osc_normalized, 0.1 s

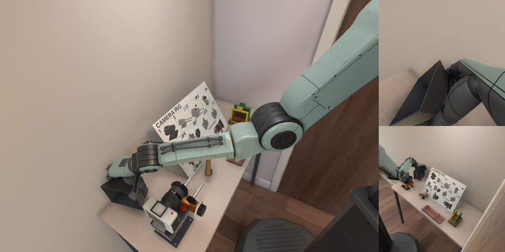R 156 716 119, 19 10 -98, 36 92 16, 115, tips 19 -15 147, 27 133 146, 5 125 149, -16 122 145. Base. Camera -256 440 704, 78 3 -63, -4 -99 -10

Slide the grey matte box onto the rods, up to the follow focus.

[0.000, 0.000, 0.000, 0.000, 0.000, 0.000, -0.54, 0.005, 0.102, 0.007, 0.000, -0.054, 0.005, 0.000, -0.034, 0.001, 0.000, 0.000, 0.000, 0.000, 0.000, 0.000]
